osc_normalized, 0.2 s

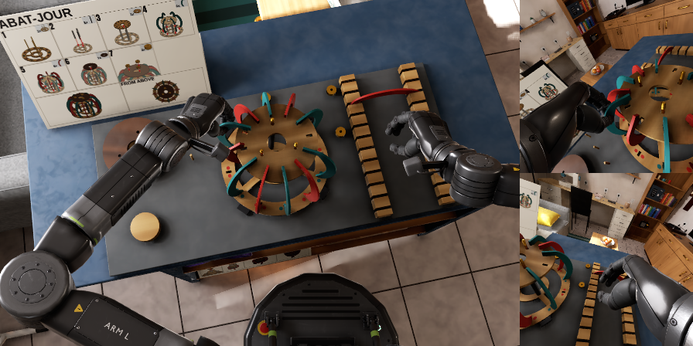R 470 -75 221, 13 35 -93, 99 -2 13, 16, tips 15 31 124, 24 62 126, 6 62 126, -10 40 66, -21 39 60. L 518 273 175, 5 -27 -96, -95 29 -13, 0, tips 15 -38 124, 24 -54 125, 6 -53 125, -10 -43 56, -22 -42 51. Base. Camera 138 190 1165, 27 1 -96, 0 -100 -1

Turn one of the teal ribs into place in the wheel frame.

[0.000, 0.000, 0.000, 0.000, 0.000, 0.000, 0.67, 0.000, 0.000, 0.000, 0.000, 0.000, 0.000, 0.000, 0.000, 0.000, 0.000, 0.000, 0.000, 0.000, 0.000, 0.000, -0.002, 0.002, -0.010, 0.004, -0.010, -0.097, 1.00, 0.000, 0.000, 0.000, 0.000, 0.000, 0.000, 0.000, 0.000, 0.000, 0.000, 0.000, 0.000, 0.000, 0.000, 0.000, 0.000, 0.000, 0.000]
